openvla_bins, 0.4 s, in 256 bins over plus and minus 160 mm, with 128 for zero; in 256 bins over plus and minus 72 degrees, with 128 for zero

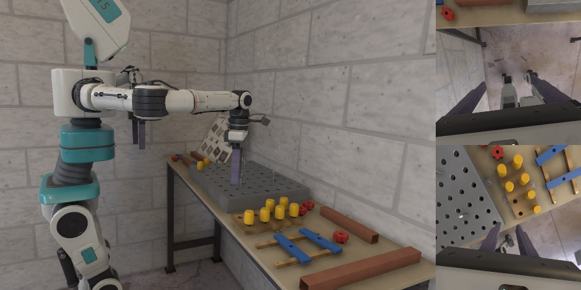R 62 110 930, -4 98 20, -20 19 -96, 43. L -382 -4 1335, -3 98 19, 48 18 -86, 128. Base. Camera 424, 3 -98 -19

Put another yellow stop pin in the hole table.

152 153 67 128 128 128 86 128 128 128 128 128 128 255 128 128 128
